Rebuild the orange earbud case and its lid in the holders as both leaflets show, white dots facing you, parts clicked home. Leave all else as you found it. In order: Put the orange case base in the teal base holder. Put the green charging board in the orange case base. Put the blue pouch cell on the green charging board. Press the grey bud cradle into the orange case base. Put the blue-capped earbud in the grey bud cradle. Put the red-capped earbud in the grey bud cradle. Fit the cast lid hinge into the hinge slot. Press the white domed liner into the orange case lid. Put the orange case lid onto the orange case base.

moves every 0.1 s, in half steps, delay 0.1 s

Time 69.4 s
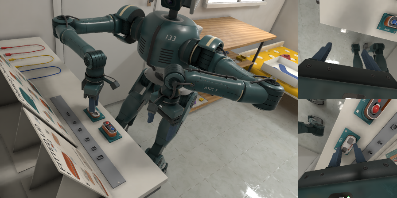C536 R472652435500600500474500404043e427597496 L535636398500600500437500578088e610585399

R500500498502580500500e498494502
R500500498502568500500
R500500498500552500500
R500500500500530500500
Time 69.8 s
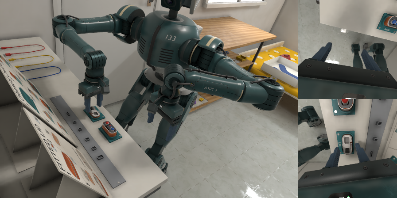C536 R471652435500600500428500430046e428597495 L535636398500600500437500578088e610585399

hold
hold
R500512500
R500522500
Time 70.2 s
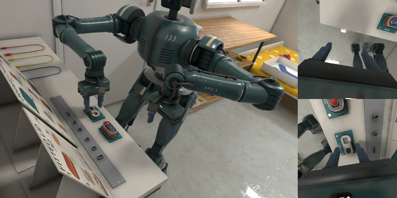C536 R471652435500600500422500437046e428597495 L535636398500600500437500578088e610585399

R500524500
R500520500
hold
hold
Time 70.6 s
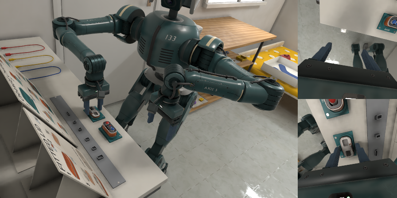C536 R471657435500600500423500437046e428599495 L535636398500600500437500578088e610585399

R500500500
R500500500500500500460
R500500500500500500460
R500500500500500500460
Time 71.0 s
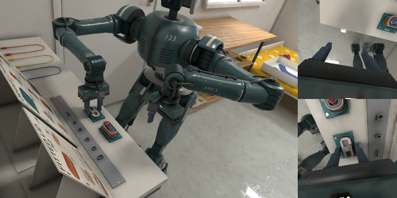C536 R471657435500600500423500437033e428599495 L535636398500600500437500578088e610585399

R500500500500500500466
hold
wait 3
R500480500
R502458500 L498500502502500502500
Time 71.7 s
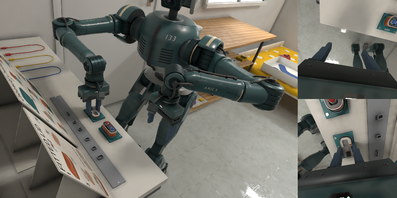C536 R471657435500600500423500437029e428599495 L535636398500600500437500578088e610585399

R508438500498500498500 L488496508512498512500
R514432500494500494500 L476494515525498521500
R518444494477498479500 L466490521535498533500
R520466492463498465500 L461488527543496541500
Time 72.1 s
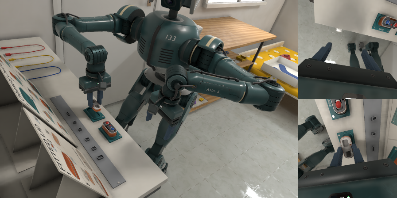C536 R474644434503600496423500436029e426594498 L531635400489599512437484576088e613588400

R522476489455498457500 L457484529545496543500
R526474489453496455500 L457484527545496543500
R526470489453496455500 L459482525547496543500
R526468491453496455500 L459480525547496543500
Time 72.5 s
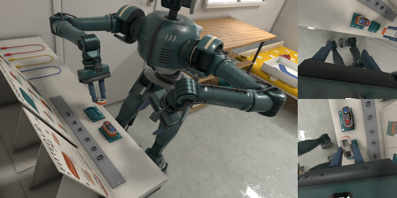C536 R478639433529591469425502434029e420601511 L523632405463585538445447565088e617593401

R526466491453496455500e488548574 L461478525547494545500
R526466491453496457500 L461478525547494545500
R526464493453496457500 L463478525547496543500e504532504
R524462495453496455500 L463478523545496543500e494544502
